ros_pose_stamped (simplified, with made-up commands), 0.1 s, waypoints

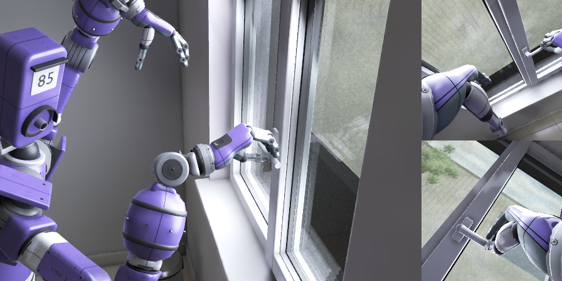R 596 -282 1381, 86 6 -51, 51 4 86, 6, tips 15 35 125, 21 56 125, 4 56 125, -12 56 122. L 418 -2 1519, 0 0 -100, -100 0 0, 96, tips 15 12 123, 21 -106 124, 4 -106 125, -13 -107 122. Camera 265 -1039 1799, 24 87 -43, 96 -26 -1
right_pose: {position: {x: 0.5958, y: -0.2819, z: 1.3807}, orientation: {x: 0.592, y: 0.635, z: 0.361, w: 0.339}}
right_gripper: {position: 0.0061}
right_thumb: {thumb_x: 0.0149, thumb_y: 0.0350, thumb_z: 0.1251}
right_index: {index_x: 0.0208, index_y: 0.0560, index_z: 0.1254}
right_middle: {middle_x: 0.0043, middle_y: 0.0562, middle_z: 0.1250}
right_ring: {ring_x: -0.0122, ring_y: 0.0564, ring_z: 0.1217}
left_pose: {position: {x: 0.4182, y: -0.0020, z: 1.5191}, orientation: {x: -0.707, y: 0.707, z: -0.001, w: 0.000}}
left_gripper: {position: 0.0960}
left_thumb: {thumb_x: 0.0150, thumb_y: 0.0120, thumb_z: 0.1231}
left_index: {index_x: 0.0211, index_y: -0.1057, index_z: 0.1242}
left_middle: {middle_x: 0.0040, middle_y: -0.1062, middle_z: 0.1253}
left_ring: {ring_x: -0.0125, ring_y: -0.1069, ring_z: 0.1215}

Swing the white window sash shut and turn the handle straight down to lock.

right_pose: {position: {x: 0.6020, y: -0.2818, z: 1.3787}, orientation: {x: 0.593, y: 0.635, z: 0.361, w: 0.339}}
right_gripper: {position: 0.0000}
right_thumb: {thumb_x: 0.0152, thumb_y: 0.0415, thumb_z: 0.1228}
right_index: {index_x: 0.0210, index_y: 0.0565, index_z: 0.1251}
right_middle: {middle_x: 0.0043, middle_y: 0.0563, middle_z: 0.1250}
right_ring: {ring_x: -0.0123, ring_y: 0.0563, ring_z: 0.1217}
left_pose: {position: {x: 0.4202, y: -0.0019, z: 1.5185}, orientation: {x: -0.707, y: 0.707, z: 0.000, w: 0.000}}
